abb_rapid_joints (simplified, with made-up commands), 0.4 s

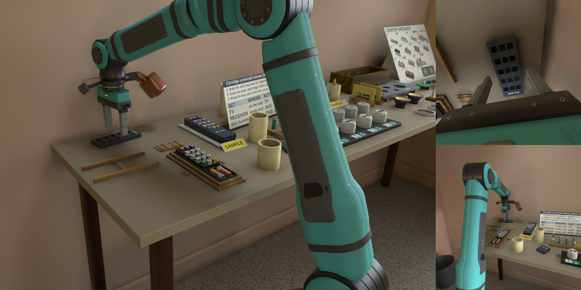R joints -31 18 93 0 68 95, 712 391 41, 0 0 -100, 90 44 0, 74. Camera -440 479 470, 86 -31 -39, -33 -94 3
MoveAbsJ [-31.0,18.4,93.4,0.0,68.1,94.6], v10, fine, tool0;
g_MoveTo 73.7;

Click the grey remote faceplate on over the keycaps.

MoveAbsJ [-31.0,18.7,94.2,0.1,66.9,94.6], v10, fine, tool0;
